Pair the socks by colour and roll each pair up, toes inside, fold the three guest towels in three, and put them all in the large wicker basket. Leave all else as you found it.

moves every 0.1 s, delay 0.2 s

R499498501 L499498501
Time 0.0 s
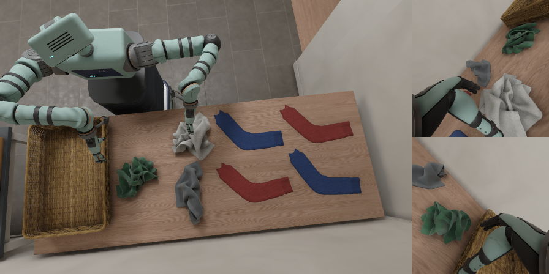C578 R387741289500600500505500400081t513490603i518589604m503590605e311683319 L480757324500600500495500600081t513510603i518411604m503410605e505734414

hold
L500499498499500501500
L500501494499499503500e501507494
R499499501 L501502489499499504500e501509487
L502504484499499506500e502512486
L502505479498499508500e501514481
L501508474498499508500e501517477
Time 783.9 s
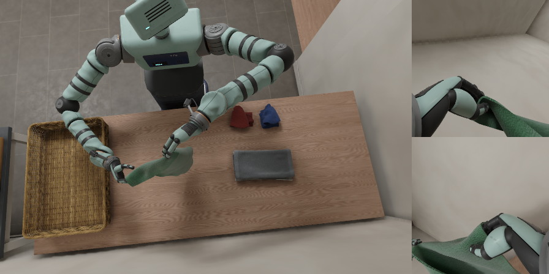C578 R431709264587453517519500402013t513527604i518552605m504552605e346733338 L473661275446553434534585541000t515465603i518452605m503453604e562670358

hold
hold
hold
hold
hold
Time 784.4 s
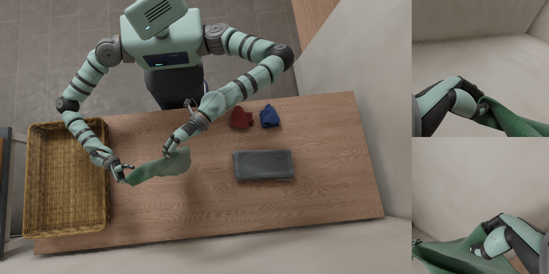C578 R431709264587453517519500402013t513527604i518552605m504552605e346733338 L473661275446553434534585541000t515465603i518452605m503453604e562670358

hold
hold
hold
hold
hold
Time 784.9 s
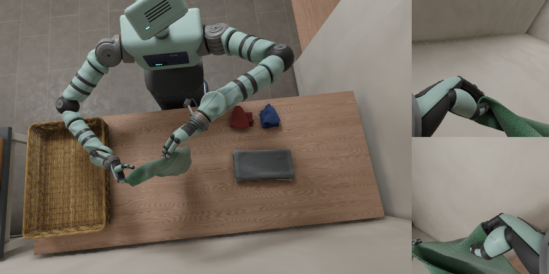C578 R431709264587453517519500402013t513527604i518552605m504552605e346733338 L473661275446553434534585541000t515465603i518452605m503453604e562670358

hold
R502498501t500502500i500499500
R502497501t500507498i500496499m500498499
R502497500500500501500t500501500i500499500m499500500
R503496500t500506498i500496499m500498499
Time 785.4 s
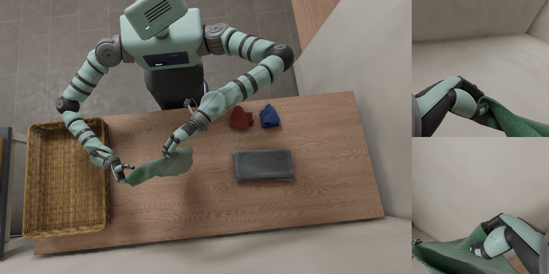C578 R432708264587453517519500402010t513528604i518551605m504552605e346733338 L473661275446553434534585541000t515465603i518452605m503453604e562670358

R503496500501500500500t500499501i500500501m500499501
R502497500t500501500i500499500m501500500
R501498500t501507498i500495498m500498499
R501498500t502515494i499489496m500494498
Rt502516494i499489496m500494498
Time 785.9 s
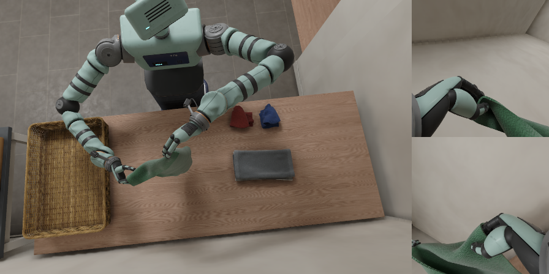C578 R433708263587453517519501402005t513532604i518548605m504550605e347732337 L473661275446553434534585541000t515465603i518452605m503453604e562670358

hold
hold
Rt502514494i500490496m500497499
hold
Rm500496499
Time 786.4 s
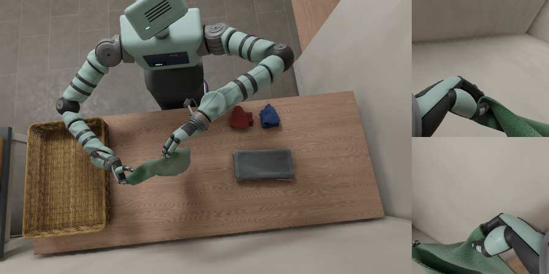C578 R433708263587453517519501402000t513534603i517547605m504547604e347732336 L473661275446553434534585541000t515465603i518452605m503453604e562670358

hold
Rt502514494
Ri499489496
Rt501515494
hold
